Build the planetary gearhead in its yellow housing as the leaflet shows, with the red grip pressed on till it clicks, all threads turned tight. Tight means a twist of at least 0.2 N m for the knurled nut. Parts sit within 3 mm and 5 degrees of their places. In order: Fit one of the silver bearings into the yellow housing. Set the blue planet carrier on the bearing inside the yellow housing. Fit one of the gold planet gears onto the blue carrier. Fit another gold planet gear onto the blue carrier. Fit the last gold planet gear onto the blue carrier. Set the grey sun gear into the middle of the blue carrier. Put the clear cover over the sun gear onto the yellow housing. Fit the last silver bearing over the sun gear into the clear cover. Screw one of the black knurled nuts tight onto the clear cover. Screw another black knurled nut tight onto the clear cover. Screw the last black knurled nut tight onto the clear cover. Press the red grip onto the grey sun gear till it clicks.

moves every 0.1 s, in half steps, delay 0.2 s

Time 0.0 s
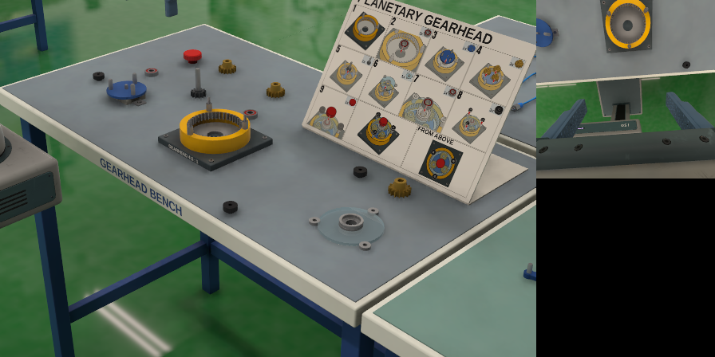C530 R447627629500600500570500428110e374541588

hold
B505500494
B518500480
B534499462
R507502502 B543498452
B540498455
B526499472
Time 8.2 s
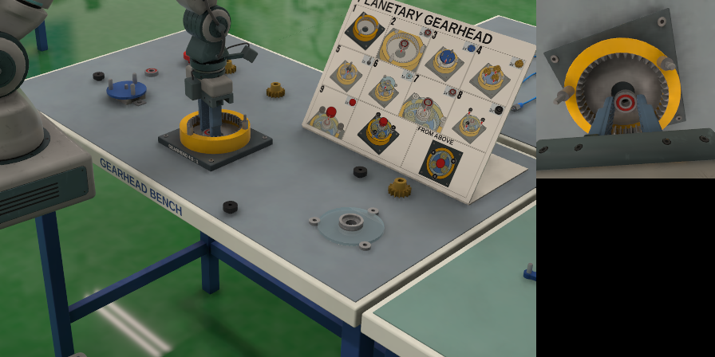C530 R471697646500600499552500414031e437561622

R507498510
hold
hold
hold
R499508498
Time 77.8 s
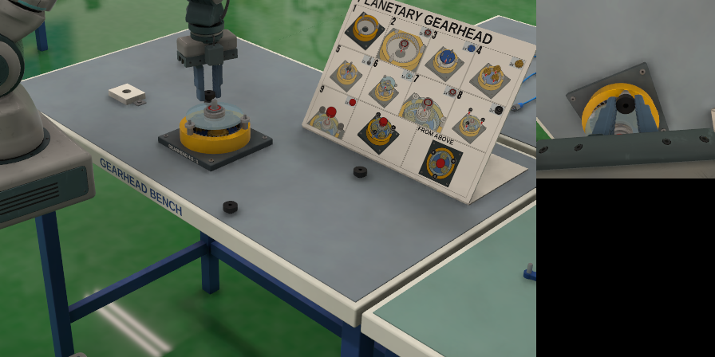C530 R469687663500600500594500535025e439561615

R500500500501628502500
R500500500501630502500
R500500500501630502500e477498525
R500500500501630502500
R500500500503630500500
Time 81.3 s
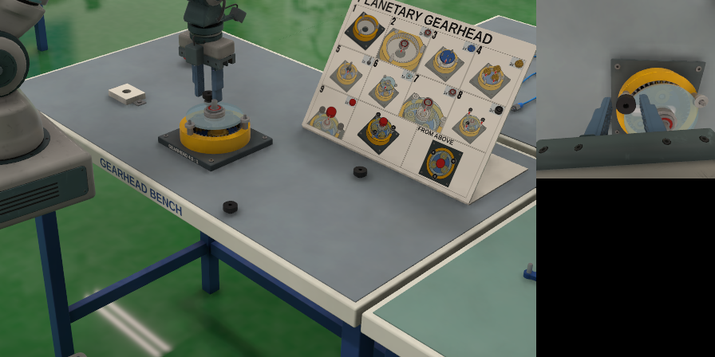C530 R469687663501600500584500445038e433559622

R502500499500372500500
R500500500499372498500
R498500501499370498500
R499500498500370500500
R502500499500372500500
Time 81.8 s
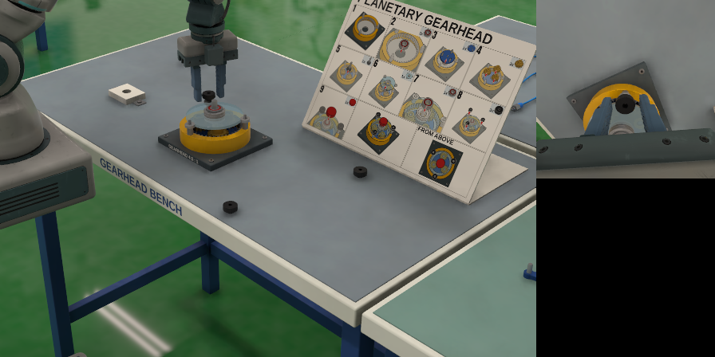C530 R469687663500600500580500560038e442562611

R500500500500372500500
R498500501500388500463
R500500500500470500500
R500502500500562500500
R500500500500618500500
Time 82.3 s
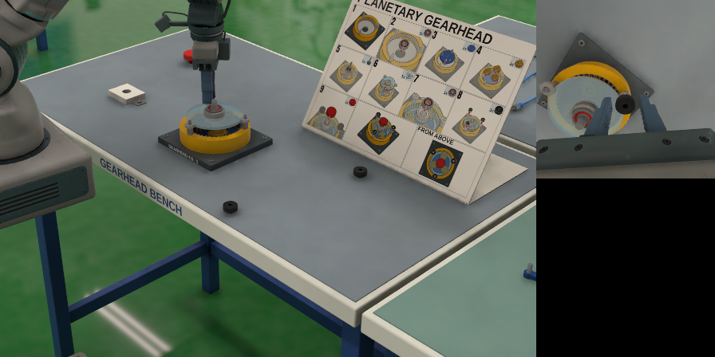C530 R469687663500600500495500600038e448566604

R500500500501630502500
R500500500500632500500
R500500500500630500500
R500500500500630500500
R500500500500630500500
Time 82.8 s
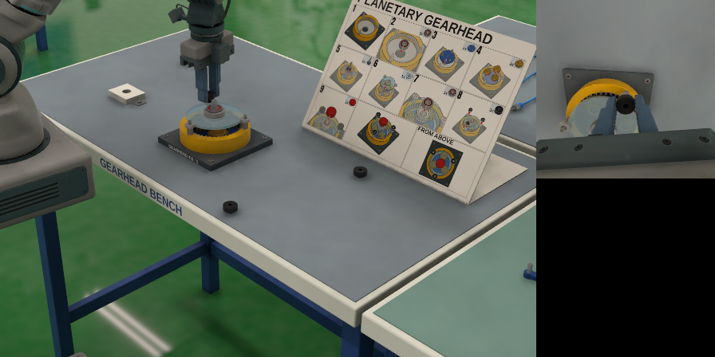C530 R469687663500600500569500572025e442562611

R500500500500630500500
R500500500500628500500e476492528
R500500500500628500500
R500500500500630500500
R500500500503630500500
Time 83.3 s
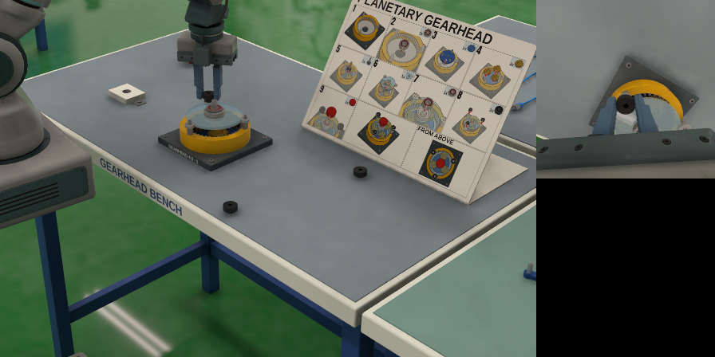C530 R469687663500600500595500469025e435559620

R500500500503630500500
R500500500501628502500
R500500500501628502500
R500500500501630502500
R500500500503630500500
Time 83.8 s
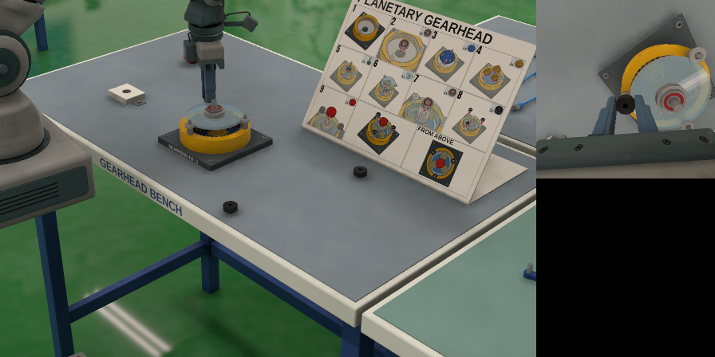C530 R469687663500600500503500400025e427558630

R500500500502630499500
R500500500502628499500
R500500500502628499500
R500500500502628499500
R500500500502630499500
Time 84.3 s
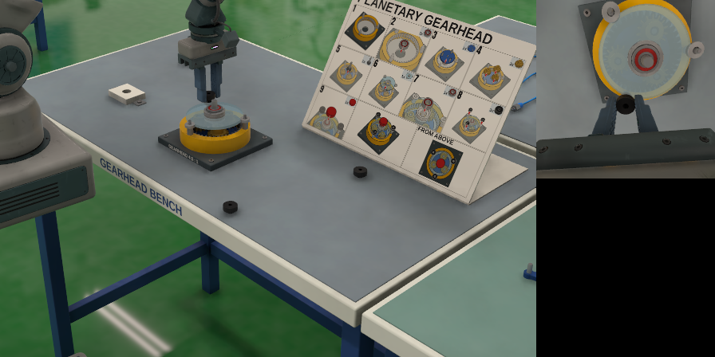C530 R469687663500600500417500444025e422559637

R500500500502622499500
R500500500502580499500
hold
hold
R500500500500500500500
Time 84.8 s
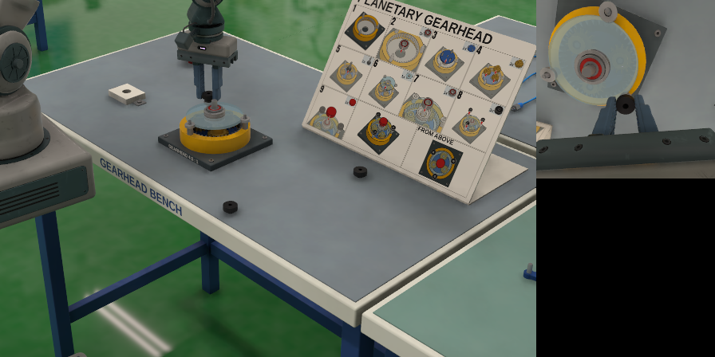C530 R469687663500600500408500540025e415561645

hold
hold
R500500500499450498513
R500500500499400498500e526490468
R502500499500372500500
R502500499500372500500
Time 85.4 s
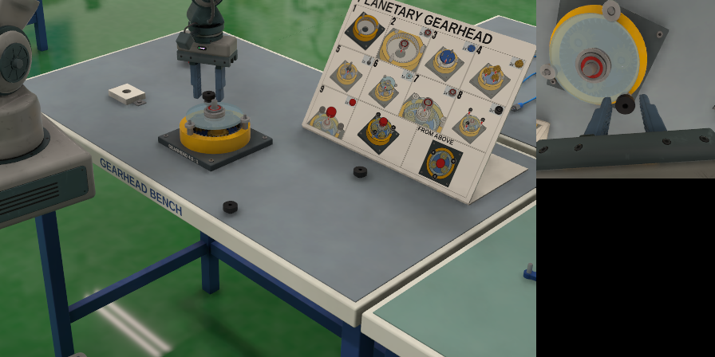C530 R469687663500600500403500523038e416561644

R500500500500372500500
R498500501500370500500
R500500500500370500500
R500500500500370500500
R500500500499372498500
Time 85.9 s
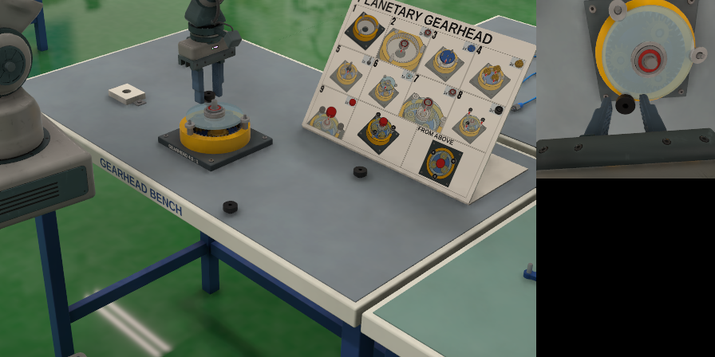C530 R469687663500600500437500422038e423559635

R500498500499372498500
R500500500500372500500
R500500500498370501500
R500500500500370500500
R500500500500372500500
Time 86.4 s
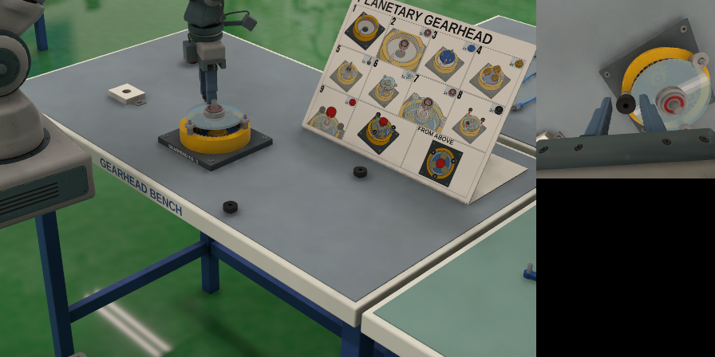C530 R469687663500600500542500409038e429558627

R499500498500372500500
R500500500499372498500
R500500500499370498500
R500500500500370500500
R502500499500372500500e536516458
